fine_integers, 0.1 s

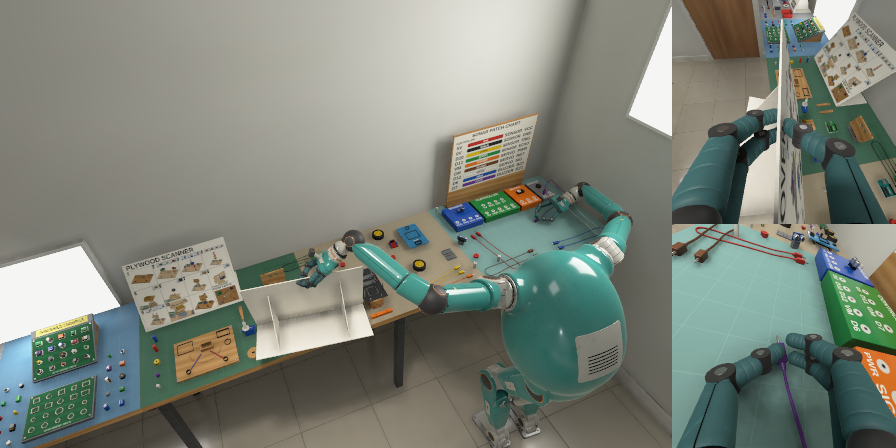R 542 -394 846, 10 85 -51, 94 10 34, 2, tips 0 -8 141, 12 10 144, -12 11 144. L 289 850 1216, 16 77 -62, 98 -19 2, 0, tips 0 6 144, 12 -10 145, -12 -5 146. Base. Camera -693 980 2305, 73 -20 -66, -33 -94 -8
54247,-39361,84634,-14122,-19006,-11642,172,0,-811,14116,1151,1006,14365,-1152,1135,14392,28879,84988,121591,-18573,-15491,-9198,0,0,604,14410,1151,-1038,14514,-1152,-502,14604,0,0,0

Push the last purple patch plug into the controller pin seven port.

54263,-39353,83960,-14078,-19083,-11607,1726,0,-1838,14562,1152,1715,14671,-1152,1738,14680,28814,84926,121698,-18571,-15496,-9217,0,0,-2015,12791,1152,846,13534,-1151,2404,12701,-4,16,1
